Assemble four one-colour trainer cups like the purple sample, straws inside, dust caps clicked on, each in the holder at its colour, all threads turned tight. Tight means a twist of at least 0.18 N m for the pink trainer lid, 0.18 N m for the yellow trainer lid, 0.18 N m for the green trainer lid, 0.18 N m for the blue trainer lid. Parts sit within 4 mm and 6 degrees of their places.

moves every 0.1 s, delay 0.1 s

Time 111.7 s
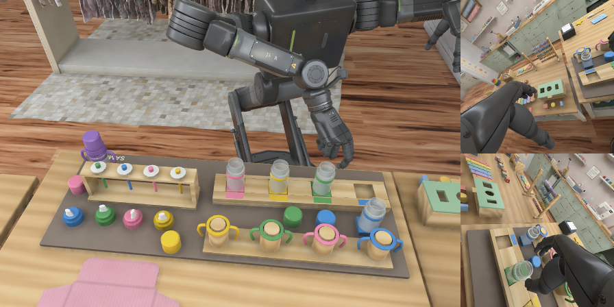C545 R565661417500600500558500419059t515510624i524584625m506584625r490540566l479539559e475588449 L642624468500600500470500595096t515512623i521394624m504394625r487393622l472396602e691613533

R499447500e495483515
R500452501e497486512
R500467501
R499483501
R499495500
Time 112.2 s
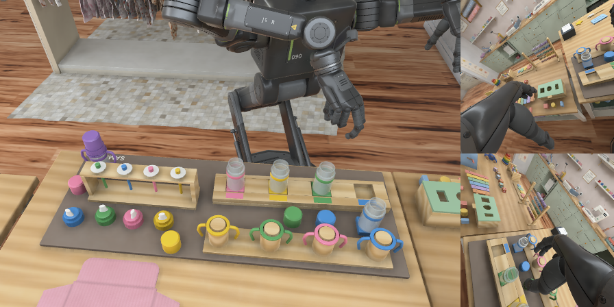C545 R566639417500600500558500419059t515510624i524584625m506584625r490540566l479539559e474582454 L642624468500600500470500595096t515512623i521394624m504394625r487393622l472396602e691613533

R499500500
hold
hold
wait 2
R498499500
R497498500
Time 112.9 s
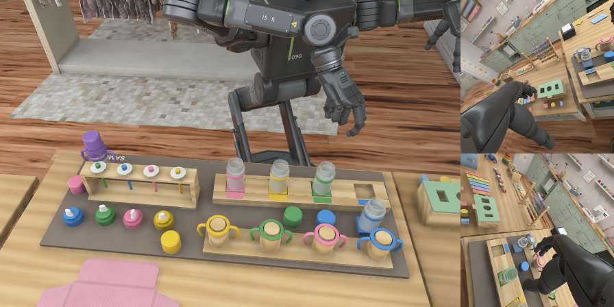C545 R565639417500600500558500419059t515510624i524584625m506584625r490540566l479539559e474582454 L642625468500600500470500595096t515512623i521394624m504394625r487393622l472396602e691613533

R495497500e497497504
R492496501499500500500e495495507
R489496501e492495509
R487494500499499499500e490495511
R485494500e488494513
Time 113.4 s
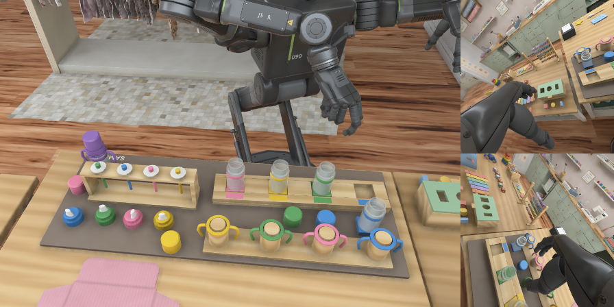C545 R563638417500600499558500419059t515510624i524584625m506584625r490540566l479539559e472580457 L642625468500600500470500595096t515512623i521394624m504394625r487393622l472396602e691613533

R483492501499499498500e486493516
R481492502499499498500e484493518
R479491502499500497500e482494521
R478490503499500496500e481495523
R477489503499499495500e479497524
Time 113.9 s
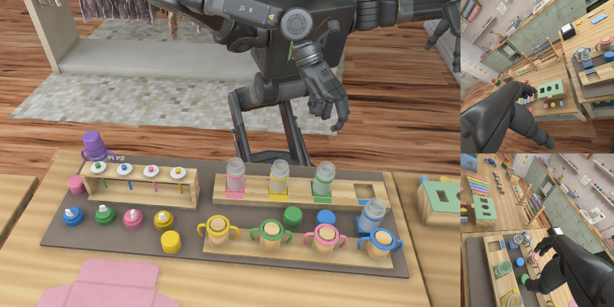C545 R553634417504600498559496420059t515510624i524584625m506584625r490540566l479539559e462577467 L642625468500600500470500595096t515512623i521394624m504394625r487393622l472396602e691613533

R477488504499499494500e478498526
R477489506499499493500e478501527
R478488507499499491500e476504528
R479487507498499490500e476506529
R480487508497499489500e476509529
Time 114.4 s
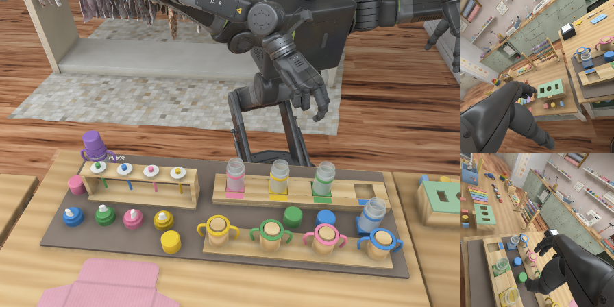C545 R542628419517598496560486421059t515510624i524584625m506584625r490540566l479539559e450578481 L642624468500600500470500595096t515512623i521394624m504394625r487393622l472396602e691613533

R480487508497499487500e475514528
R478486505498500486500e473519527
R474485500498502485500e472528523
R468487493500504484500e471538517
R464491486502505483500e471548510
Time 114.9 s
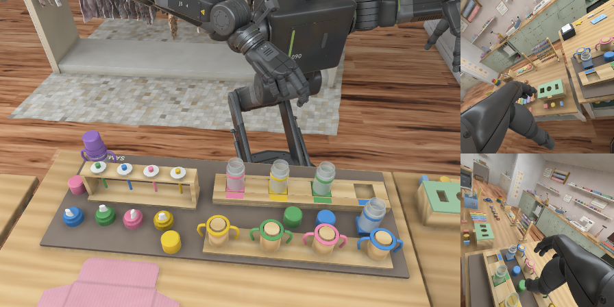C545 R533622422538592491555470422059t515510624i524584625m506584625r490540566l479539559e439586492 L642624468500600500470500595096t515512623i521394624m504394625r487393622l472396602e691613533

R464497482504505484500e475555501
R470503482506503484500e480561493
R481509483507499485500e488561484
R494513484508496486500e496558476
R505516482508494489500
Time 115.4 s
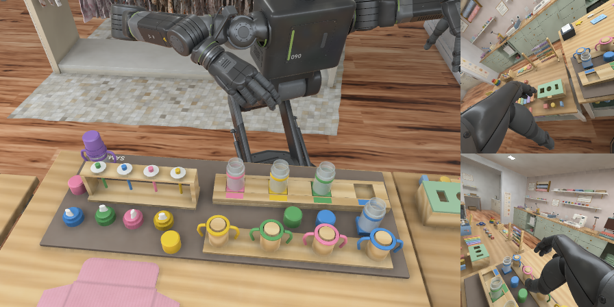C545 R518620414563577495540462417059t515510624i524584625m506584625r490540566l479539559e428614492 L642624468500600500470500595096t515512623i521394624m504394625r487393622l472396602e691613533

R513518478507493492500e511549462
R519521473506494495500e519542458
R527519470504494498500e527534453
R535521470504494501500e533527451
R542518473504494504500e537518452
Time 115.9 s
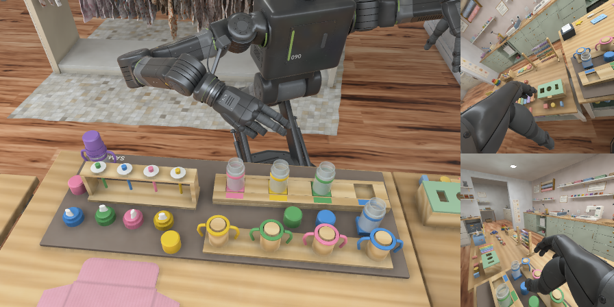C545 R527631401572568513546467417059t515510624i524584625m506584625r490540566l479539559e438641467 L642624468500600500470500595096t515512623i521394624m504394625r487393622l472396602e691613533

R549516477503494507500e541509453
R553513481501493510500e545502455
R555510486500493512500e546494459
R555507490499493513500e547488463
R553504493497494514500e546483468
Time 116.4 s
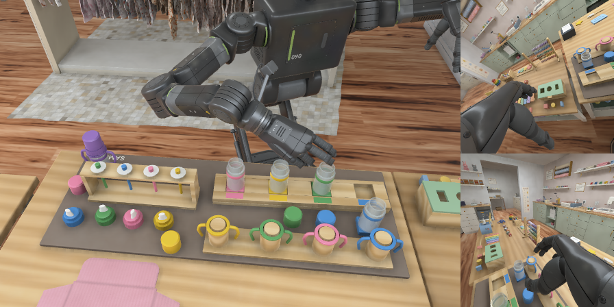C545 R553639391558577525560479423059t515510624i524584625m506584625r490540566l479539559e462641444 L642625468500600500470500595096t515512623i521394624m504394625r487393622l472396602e691613533

R550501496495495515500e544479474
R546499499494496516500e544476478
R542496500494497516500e544473482
R537495500493497515500e542474486
R533493501492498515500e539472490
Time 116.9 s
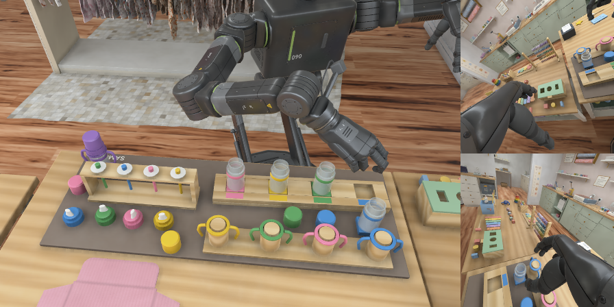C545 R576640389533592522571491430059t515510624i524584625m506584625r490540566l479539559e484629434 L642624468500600500470500595096t515512623i521394624m504394625r487393622l472396602e691613533

R528492501492499514500e535474494
R523491501492500513500e531476497
R519491501492500511500e527478499
R516491501492501510500e523480501
R512491501493501508500e521483501
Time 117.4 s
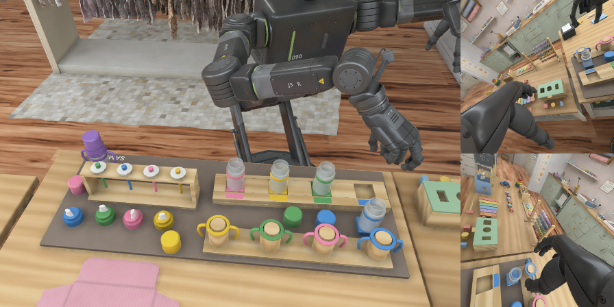C545 R588637389511599509573498432059t515510624i524584625m506584625r490540566l479539559e500616432 L642625468500600500470500595096t515512623i521394624m504394625r487393622l472396602e691613533

R510492501494501507500e517486502
R507493501495500506500
R504495501497500504500
R502496501498500502500
hold
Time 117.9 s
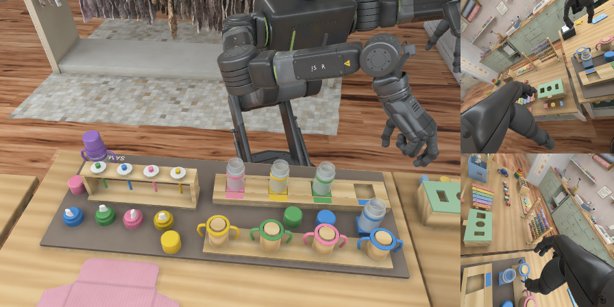C545 R593634388500600501573500431059t515510624i524584625m506584625r490540566l479539559e506611433 L643625468500600500470500595096t515512623i521394624m504394625r487393622l472396602e691613533

hold
hold
hold
R498506501
R498515500t500499500m500501500
R498530500
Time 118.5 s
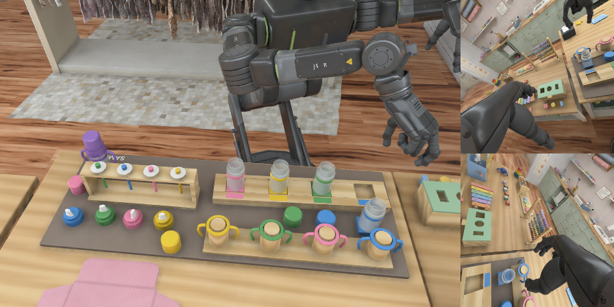C545 R593636388500600500573500431059t515510624i524584625m506584625r490540566l479539559e505613433 L642625468500600500470500595096t515512623i521394624m504394625r487393622l472396602e691613533

R498541500
R498550501e490524497
R498553501e490524498
R498552501
R499549501
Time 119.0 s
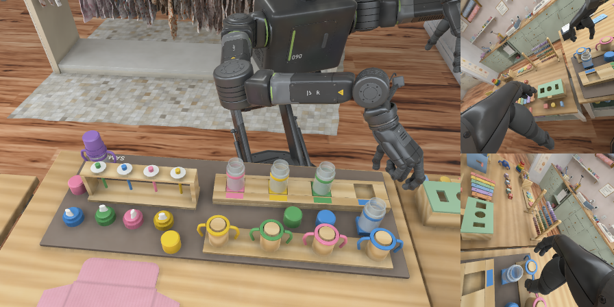C545 R592656388500600500573500431060t515509624i524584625m506585625r490540566l479539559e502622431 L642625468500600500470500595096t515512623i521394624m504394625r487393622l472396602e691613533

R499540501
R498528501
R498515501
R499505501
R499500500499501500500
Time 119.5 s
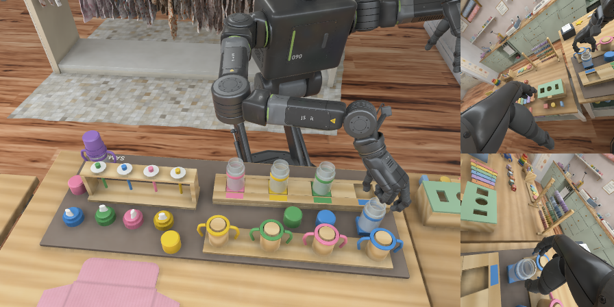C545 R592674388500600500573500431060t515509624i524584625m506584625r490540566l479539559e500632431 L642625468500600500470500595096t515512623i521394624m504394625r487393622l472396602e691613533

hold
hold
R499499501
hold
R499503501
R499510501501499499500
